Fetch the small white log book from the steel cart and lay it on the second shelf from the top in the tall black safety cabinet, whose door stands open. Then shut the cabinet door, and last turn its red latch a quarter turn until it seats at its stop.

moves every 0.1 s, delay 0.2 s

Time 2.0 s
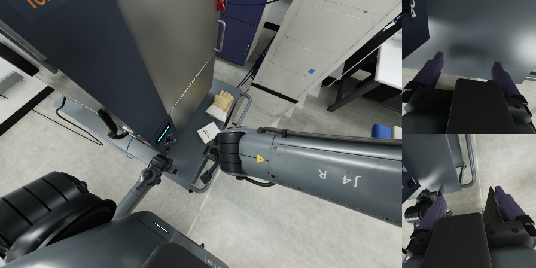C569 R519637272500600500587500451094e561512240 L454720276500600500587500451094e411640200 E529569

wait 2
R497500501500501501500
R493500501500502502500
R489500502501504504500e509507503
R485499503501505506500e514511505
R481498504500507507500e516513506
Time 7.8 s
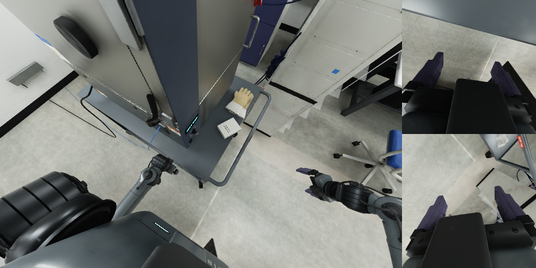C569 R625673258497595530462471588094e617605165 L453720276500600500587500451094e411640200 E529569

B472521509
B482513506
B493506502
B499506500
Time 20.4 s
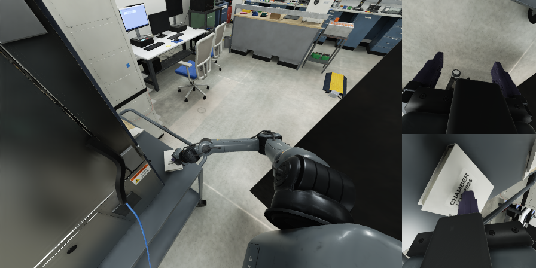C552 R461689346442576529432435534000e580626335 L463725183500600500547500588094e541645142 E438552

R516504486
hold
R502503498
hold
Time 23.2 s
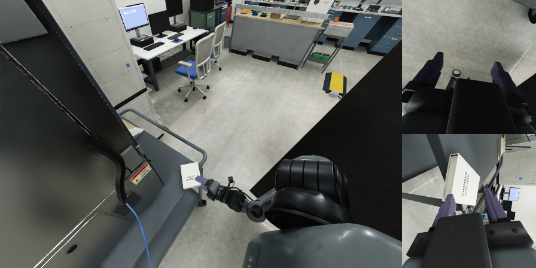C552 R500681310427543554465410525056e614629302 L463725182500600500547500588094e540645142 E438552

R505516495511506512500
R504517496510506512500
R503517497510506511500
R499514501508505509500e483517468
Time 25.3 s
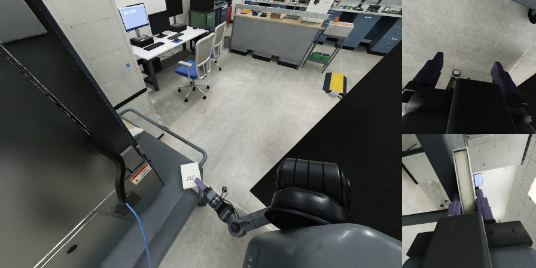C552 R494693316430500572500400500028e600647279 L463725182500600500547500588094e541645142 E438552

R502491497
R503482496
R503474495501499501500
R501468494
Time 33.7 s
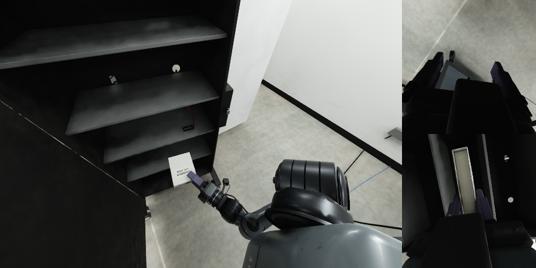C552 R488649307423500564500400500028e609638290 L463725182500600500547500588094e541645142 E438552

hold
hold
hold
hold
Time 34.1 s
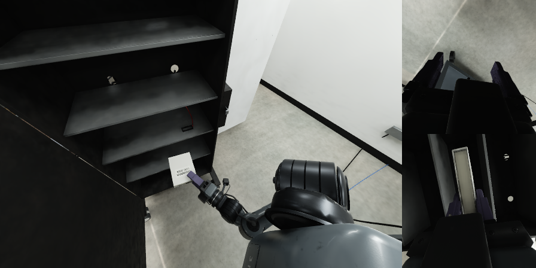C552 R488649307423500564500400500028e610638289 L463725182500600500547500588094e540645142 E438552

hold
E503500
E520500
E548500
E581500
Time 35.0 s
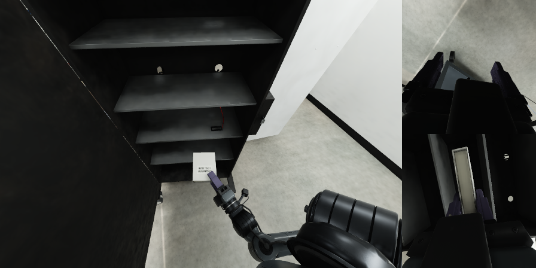C552 R517649307452500588500400500028e623638246 L448725200500600500576500565094e505645134 E460552

E634500
E612500
E582500
E547500
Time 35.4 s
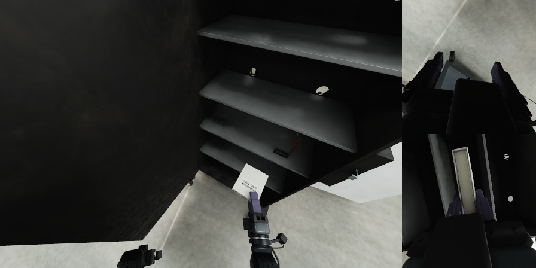C552 R558649284512500599500400500028e609638173 L439725238500600500600500509094e448645151 E495552

hold
hold
hold
hold
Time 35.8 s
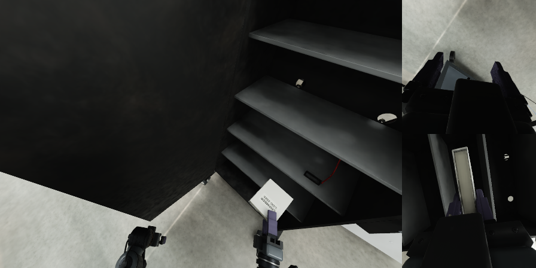C552 R568649271533500594500400500028e593638151 L442725251500600500599500487094e431645165 E508552

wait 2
R501492510
R501483520
R501475529501501500500
R502471534500502500500
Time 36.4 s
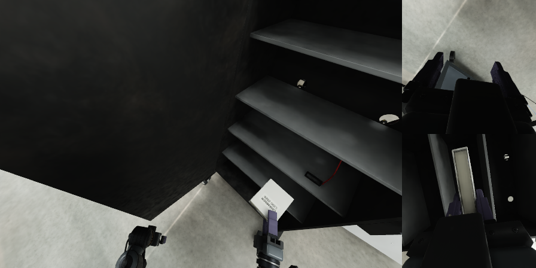C552 R568647272534500594500400500028e593639152 L442725251500600500599500487094e431645165 E508552

R502469537
R502468537501501500500
R502468536
R502469537501502499500
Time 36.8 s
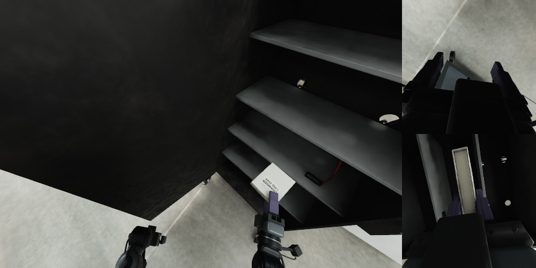C552 R569635287535501594500400501028e587648163 L442725251500600500599500487094e431645165 E508552

R504469538
R506470537e488509550
R511474534500501500500e496504545
R515480531e503499538
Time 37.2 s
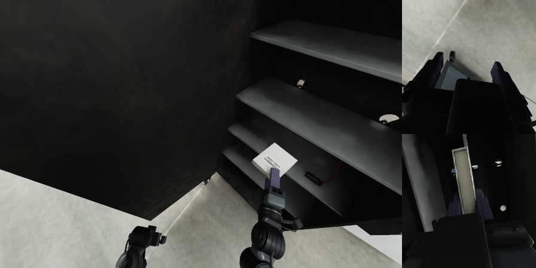C552 R570622303538500593500400500028e578656183 L442725251500600500599500487094e431645165 E508552

R519485527
R523490524
R521493519
R516495513
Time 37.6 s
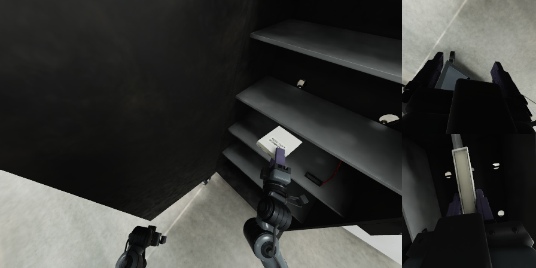C552 R576613318538500592500400500028e579656200 L442725251500600500599500487094e431645165 E508552

R508498507
hold
hold
hold
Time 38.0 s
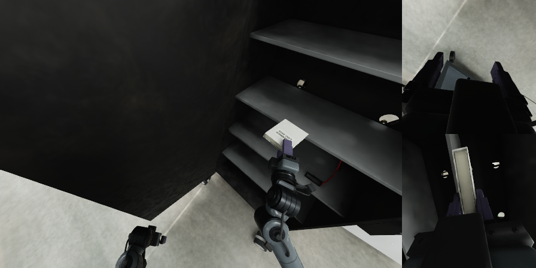C552 R583610324538500592500400500028e585654205 L442725251500600500599500487094e431645165 E508552

R508501506
R517502514
R524503521
R528505524
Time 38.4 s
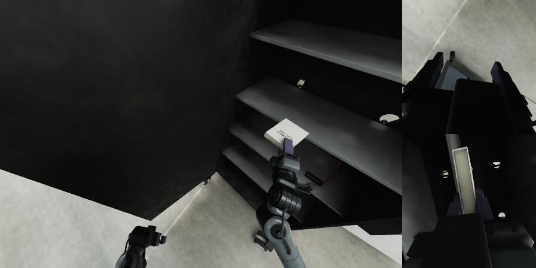C552 R585611326538500592500400500028e586653205 L442725251500600500599500487094e431645165 E508552

R530505525
R530505525
R528504524
R525505522
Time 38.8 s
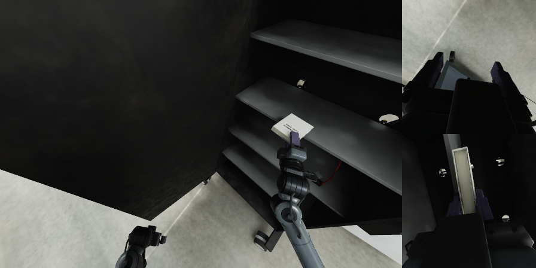C552 R598613337539500592500400500028e595649208 L442725251500600500599500487094e431645165 E508552

R518508516
R512510510
R506508504
R502505501500500500511
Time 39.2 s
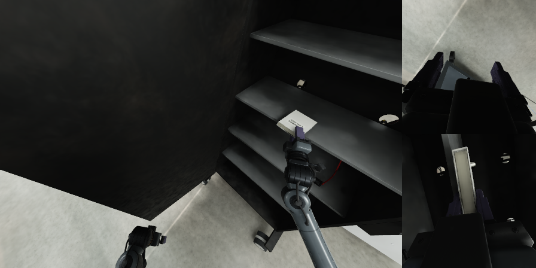C552 R607616345539500592500400500028e599646212 L442725251500600500599500487094e431645165 E508552

hold
hold
hold
hold
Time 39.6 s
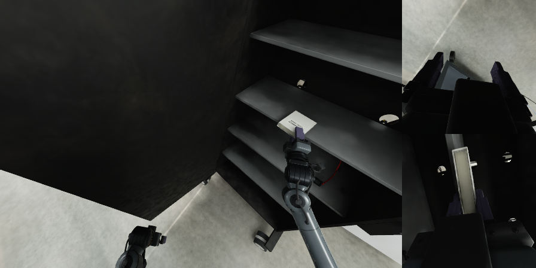C552 R608618346539500592500400500028e599646212 L442725251500600500599500487094e431645165 E508552

hold
R498500499500500500531
R493500494
R486500487
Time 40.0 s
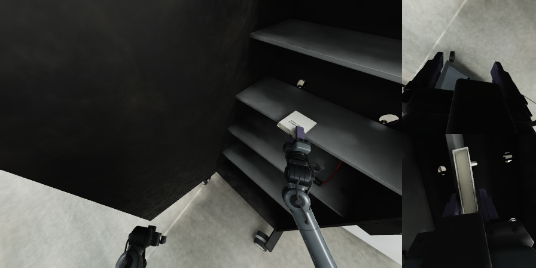C552 R608618346539500592500400500046e599646212 L442725251500600500599500487094e431645165 E508552

R479500482
R477497482499500501500
R483487494494500503500
R491478508490500504500
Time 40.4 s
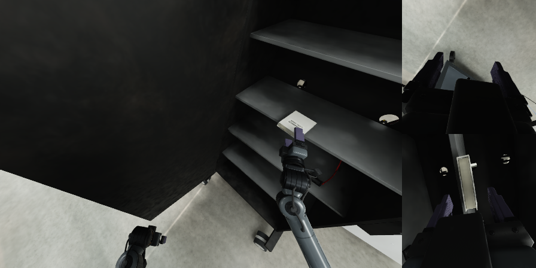C552 R601618340538501592500400501070e597648209 L442725251500600500599500487094e431645165 E508552

R496477512490500504500
R497484509492500503500
R498492504
hold
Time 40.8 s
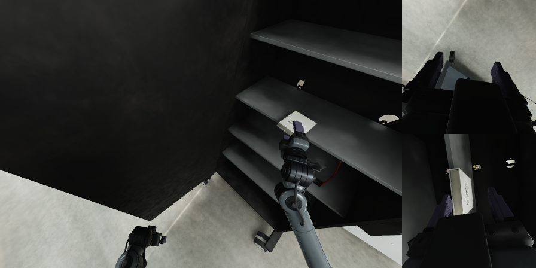C552 R597610342538515591506401514070e594647217 L442725251500600500599500487094e431645165 E508552

hold
hold
R508500507
R517500515499500500500
R523500521
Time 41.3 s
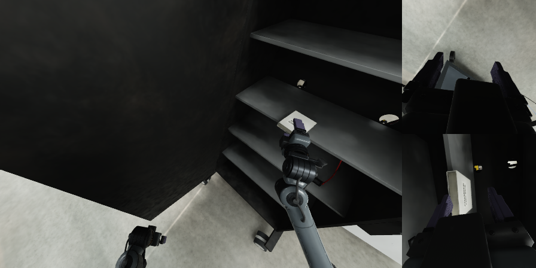C552 R597609342538517591506401516070e594646221 L442725251500600500599500487094e431645165 E508552

R526500524
R527500525
R527500524
R522500519
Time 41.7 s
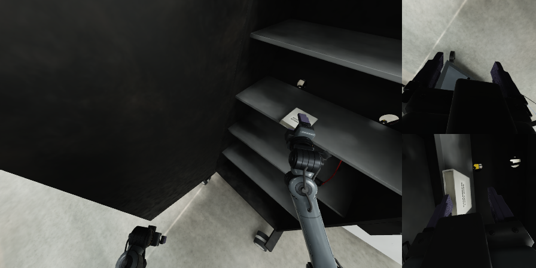C552 R606609351538518591506402517070e594645225 L442725251500600500599500487094e431645165 E508552

R516500514
R513500511
R511500510
R507500506
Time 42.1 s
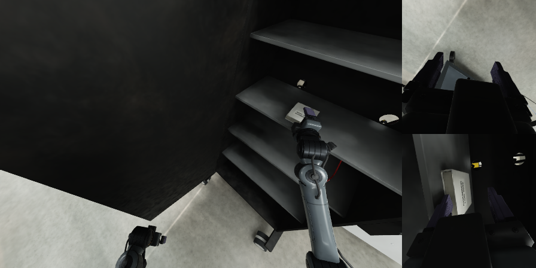C552 R616609360538518591506402516070e595642230 L442725251500600500599500487094e431645165 E508552

R501499500e496502501
R490499490
R478499481
R470498473
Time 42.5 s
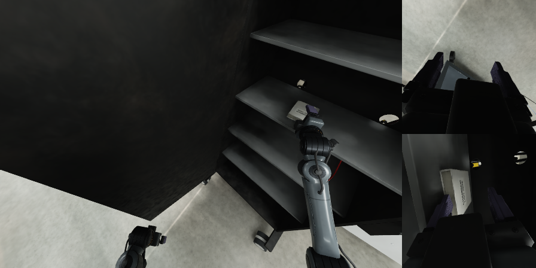C552 R619608362538518591506402516070e594641232 L442725251500600500599500487094e431645165 E508552

R464498467
R463499464501500501500
R465502464502501503460
R470506463503502505460e496508482
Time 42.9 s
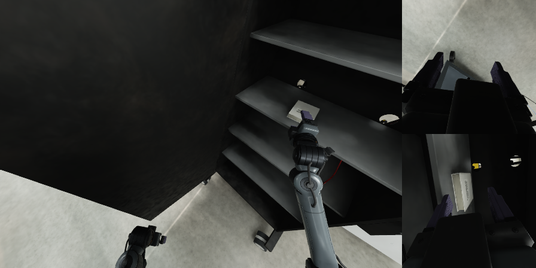C552 R606607351538517591506402516070e594644225 L442725251500600500599500487094e431645165 E508552

R474511462503502507460
R479517460505502509500
R484522459507503512466
R488525458507503514500
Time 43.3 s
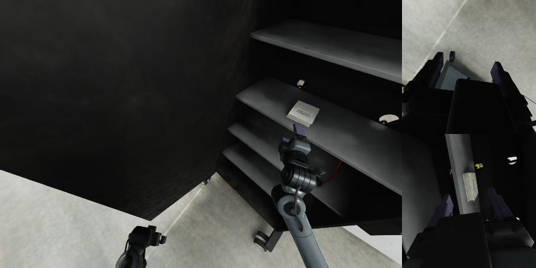C552 R593610334538517591514402512062e593648216 L442725251500600500599500487094e431645165 E508552

R490527458508504515500
R492528458509504515500
R492528458509504515500
R492527458509503516500
